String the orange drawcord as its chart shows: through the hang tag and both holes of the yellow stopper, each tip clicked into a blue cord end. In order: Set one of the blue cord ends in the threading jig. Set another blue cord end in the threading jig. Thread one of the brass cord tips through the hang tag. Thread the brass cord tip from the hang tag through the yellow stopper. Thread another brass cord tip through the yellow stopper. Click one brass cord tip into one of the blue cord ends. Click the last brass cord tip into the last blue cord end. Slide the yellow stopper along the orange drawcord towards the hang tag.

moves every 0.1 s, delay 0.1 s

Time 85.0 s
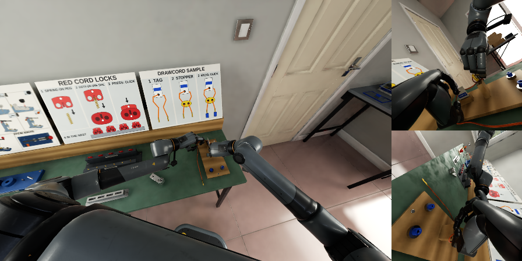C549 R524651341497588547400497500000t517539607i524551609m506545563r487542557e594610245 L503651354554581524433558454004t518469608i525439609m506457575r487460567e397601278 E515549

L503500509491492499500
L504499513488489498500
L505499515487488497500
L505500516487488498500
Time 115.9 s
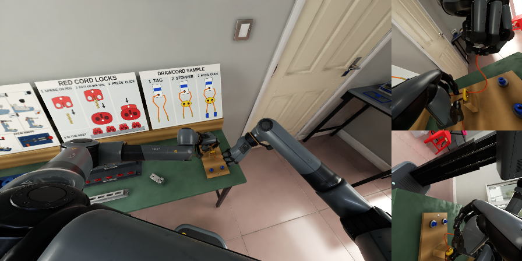C549 R536642330454583532443499418000t517538607i524551609m506544567r487542560e602597256 L519654351513599510419516444004t518468607i525439609m506456574r487460566e411593303 E515549

L500501501503497501500
L500500500501499501500
L500500500
hold
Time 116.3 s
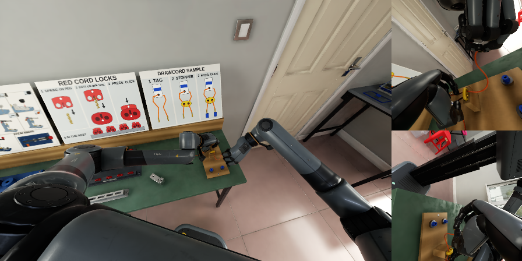C549 R536642330454583532443499418000t517538607i524551609m506544567r487542560e602597256 L519655352511599513420517442004t518468607i525439609m506456574r487460566e411594302 E515549

hold
hold
Lt500495500i500505500
hold
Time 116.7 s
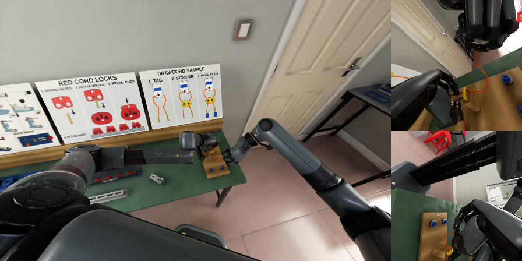C549 R536642330454583532443499418000t517538607i524551609m506544567r487542560e602597256 L519655352511599513420516442004t518468607i525439609m506456574r487460566e411594302 E515549

Li500505500
Lt500497500i500505500
Li500505500
Lt500497500i500505499
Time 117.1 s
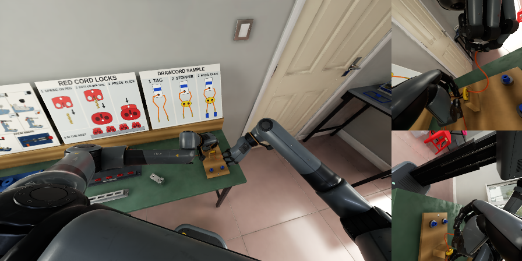C549 R536642330454583532443499418000t517538607i524551609m506544567r487542560e602597256 L519655352511599513420516442000t518463608i525446609m506456574r487460566e411594302 E515549

Lt500496500i500505499
Lt500496500i500505498
Lt500496500
Lt500499499i500502499
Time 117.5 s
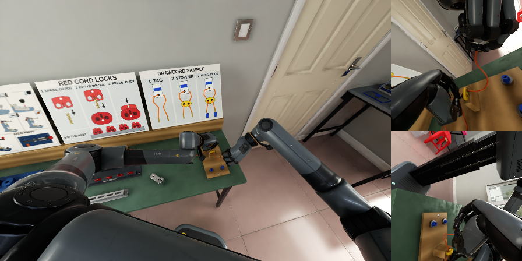C549 R536642330454583532443499418000t517538607i524551609m506544567r487542560e602597256 L519655352511599513420516442000t517461608i524449610m506456574r487460566e411594302 E515549

Lt501496497i500504497m500500499
Lt501494496i500506495m500500497r500500497
Lt501493496i499507495
Lm500500497r500500497
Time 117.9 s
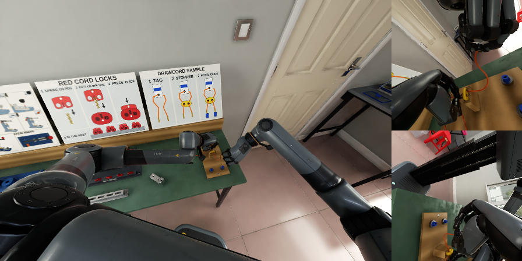C549 R536642330454583532443499418000t517538607i524551609m506544567r487542560e602597256 L519655352511599513420516442000t517461608i524450609m506456573r487460565e411594302 E515549

Lm500500497r500500497
Lm500500497r500500497
Lm500500497r500500497
Lm500500497r500500497
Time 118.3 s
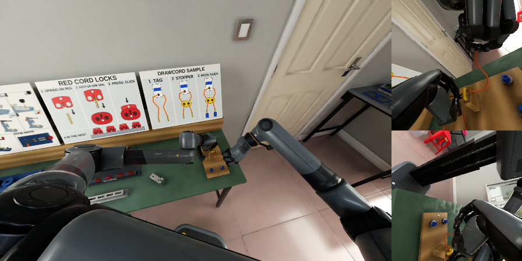C549 R536642330454583532443499418000t517538607i524551609m506544567r487542560e602597256 L519655352511599513420516442000t517460608i524450609m506456568r487460560e411594302 E515549

Lm500500497
L500500499m500500497r500499498
L501499498m500500497
L501499497m500499498r500499499
L501499496r500499499
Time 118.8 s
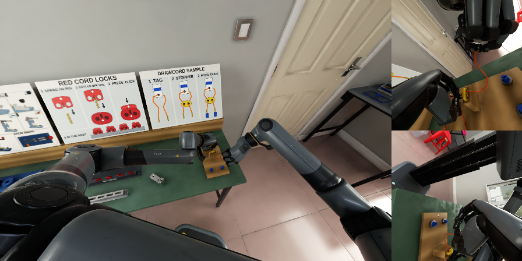C549 R536642330454583532443499418000t517538607i524551609m506544567r487542560e602597256 L519655352511599513420516442000t517460608i524450609m506456565r487459558e411594302 E515549

L500499495r500499499
L500498495r500499499
L500498496
L501499496
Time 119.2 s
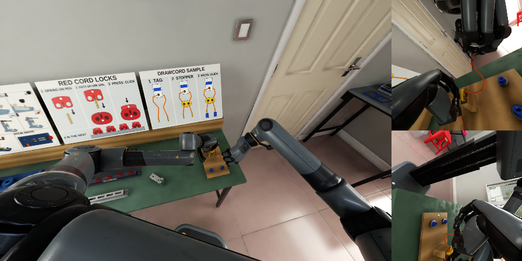C549 R536642330454583532443499418000t517538607i524551609m506544567r487542560e602597256 L520654349511599513420516442000t517460608i524450609m506455563r486457556e411595301 E515549

L501499497
hold
hold
hold
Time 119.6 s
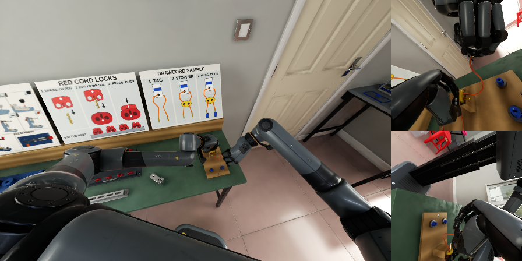C549 R536642330454583532443499418000t517538607i524551609m506544567r487542560e602597256 L520654349511599513420516442000t517460608i524450609m506455563r486457556e411595301 E515549

L500500499
hold
hold
hold
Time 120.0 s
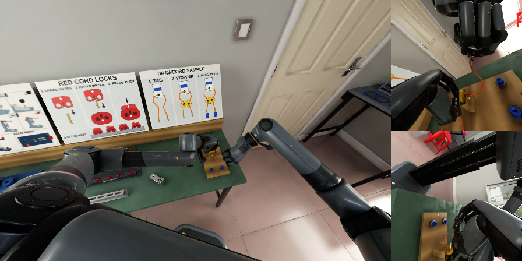C549 R536642330454583532443499418000t517538607i524551609m506544567r487542560e602597256 L520654349511599513420516442000t517460608i524450609m506455563r486457556e411595301 E515549

hold
R498501497499503501500
R496503493497507503500 Lt501496498i500503497m500500502r500501502
R494506489494511505500 Lt501503499i501495499m500501507r500502506
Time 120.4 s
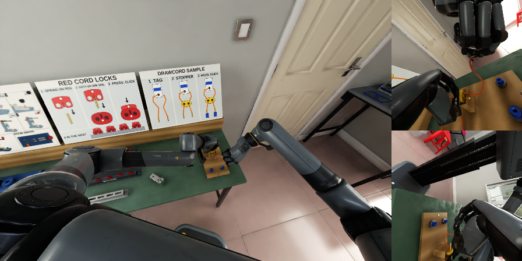C549 R535642329454583532440498420000t517538607i524551609m506544567r487542560e603598254 L520654348511599513420516442000t517460607i524450609m506455564r486457556e411595301 E515549

R492507486492514506500 Lt501508500i501490500m500500508r500501507
R491508485491515506500 Lt501509501i501489501m500500506r500500507
R491508486492515506500 Lt501509502m500500505r500501505
R492506489494512505500 L500498500t500507501i500497500
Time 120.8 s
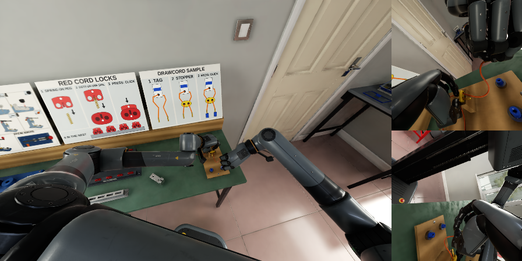C549 R532645324454583532428486433000t517538607i524551609m506544567r487542560e603601247 L520654349511599513420516442000t517465606i525441609m506456571r487459564e411595301 E515549

R495504492495508504500 L499496500t500507502
R497502495497504502500 L499493500m500500501
L500490501500500499500t501502501
L500489499497499497500t500498500
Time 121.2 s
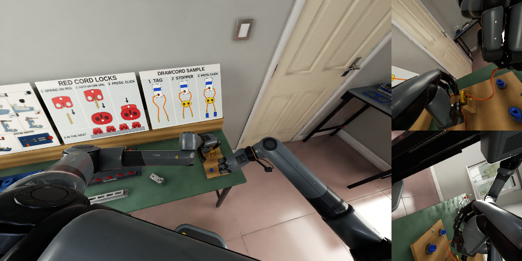C549 R529647320454583532420477444000t517538607i524551609m506544567r487542560e603604241 L520651349511599513420516442009t517472608i525438609m506456575r487460566e410593302 E515549

L500490495493499495500t500497499
L500491490490499492500t500497499
L501491487487499489500e489490499
R500500500 L501492485485499488500
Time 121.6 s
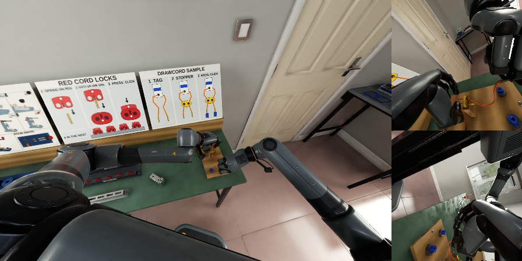C549 R530647320454583532420477444000t517538607i524551609m506544567r487542560e603604241 L520647345520598502423517439006t517470608i525438609m506456575r487460566e406590302 E515549

L500493485485499488500
L500494485484499488500
L501493484484499488500
L501493485485498488500
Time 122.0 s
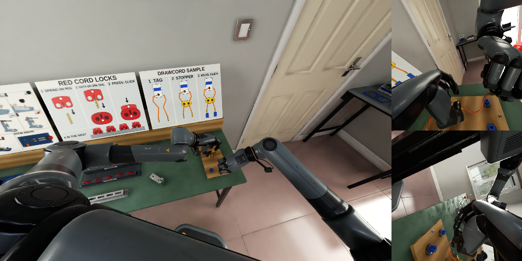C549 R530647320454583532420477444000t517538607i524551609m506544567r487542560e603604241 L521644338537591480427516434006t517469607i525438609m506456575r487460566e402587300 E515549

L501494484485498488500
L501494484485499488500
L500494485485499489500
L501495488488499491500
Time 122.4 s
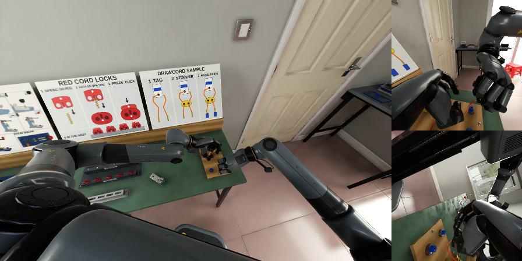C549 R530647320454583532420477444000t517538607i524551609m506544567r487542560e603604241 L522640331553576463431513429005t517469607i525438609m506456575r487460566e399583300 E515549

L501497491491499493500
L501498495495500496500
hold
hold
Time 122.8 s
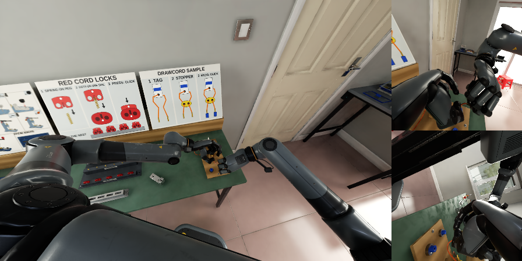C549 R530647320454583532420477444000t517538607i524551609m506544567r487542560e603604241 L523639327559567455433510427005t517469607i525438609m506456575r487460566e399580301 E515549

hold
hold
L502502496501497503500
L505504493501493506500
L507506491502490507500
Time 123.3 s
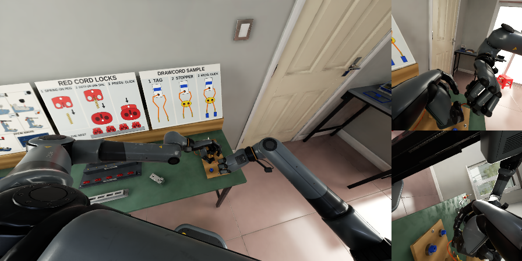C549 R530647320454583532420477444000t517538607i524551609m506544567r487542560e603604241 L523639326559568456433510426005t517469607i525438609m506456575r487460566e398583299 E515549

L508506491503490507500
L507507494502493505500
L506506496501496503500
L504505498
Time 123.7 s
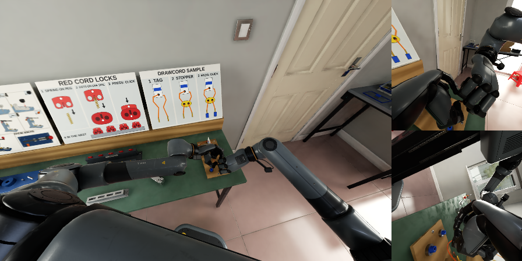C549 R530647320454583532420477444000t517538607i524551609m506544567r487542560e603604241 L526642324557575465443506418005t517469607i525438609m506456575r487460566e401599287 E515549

L503504498
hold
hold
hold
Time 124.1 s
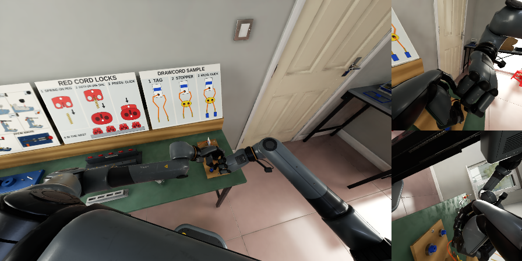C549 R530647320454583532420477444000t517538607i524551609m506544567r487542560e603604241 L527644323556575467444505417005t517469607i525438609m506456575r487460566e403602286 E515549

Lt500497500i500505500
hold
Lt500497500i500505500
Lt500497500i500505500
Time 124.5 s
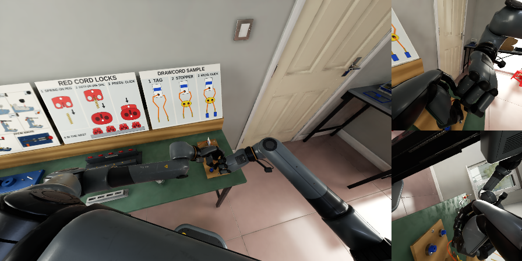C549 R530647320454583532420477444000t517538607i524551609m506544567r487542560e603604241 L527644323556575466444505417001t517467608i525443609m506456575r487460566e403602286 E515549

Lt500497500i500505500
Lt500497500i500505500
Lt500496500i500504500
Lt500496500
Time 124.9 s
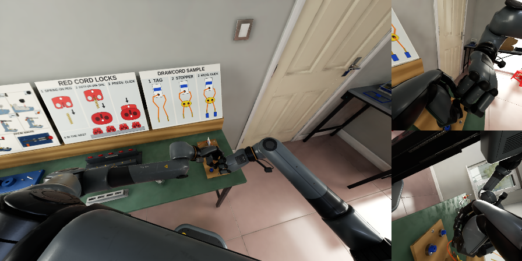C549 R530647320454583532420477444000t517538607i524551609m506544567r487542560e603604241 L527644323556575466444505417000t517463608i524449609m506456575r487460566e403602286 E515549

Lt500496500i500505499
Lt500495499
Lt500498499i500502499
Lt501494497i500504497m500500498r500500499
